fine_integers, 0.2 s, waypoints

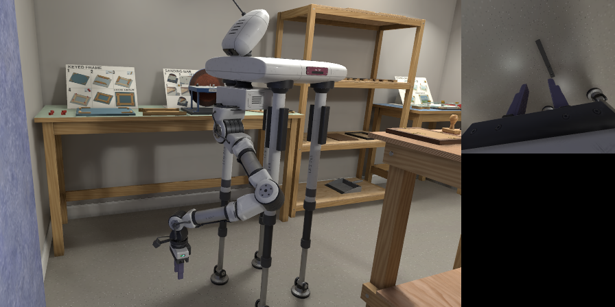R 504 63 317, 0 0 -100, -24 -97 0, 40. Base. Camera 1082 1100 1111, -60 -76 -25, -79 61 5
50354,6298,31705,31187,-3733,-75,4000,0,0,0

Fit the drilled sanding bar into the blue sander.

48788,4656,25747,31326,-2083,-11,4000,-13,-16,-2
